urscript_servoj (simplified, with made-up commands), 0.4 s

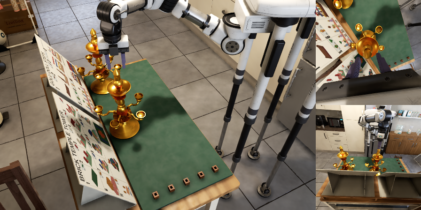R joints 15 119 -87 72 -62 101 142, 753 241 392, 0 0 -100, -99 -14 0, 46. Torso joints 672. Base. Camera 577 1128 1058, 1 -71 -71, -100 -1 -1
servoj([0.2645, 2.0832, -1.5221, 1.2536, -1.0898, 1.7651, 2.4820])
rq_move(149)
set_torso([0.672])
set_base([0.000, 0.000, 0.0000])

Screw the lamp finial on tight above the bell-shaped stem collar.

servoj([0.3847, 2.1104, -1.3549, 1.4010, -1.0535, 1.8434, 2.5805])
set_base([0.000, 0.000, -0.0001])
